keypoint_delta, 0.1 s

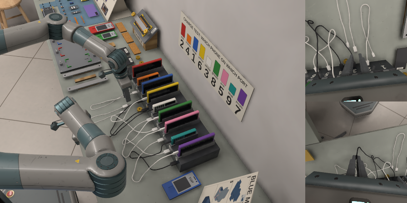R -236 1020 645, 26 97 2, -7 0 100, 7. L -129 1057 950, 9 99 4, -41 0 91, 22. Base. Camera 1122, 0 75 66, 100 0 0

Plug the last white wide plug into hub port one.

R500500500499500507500500493 L474514486535493520538493521 B500500500
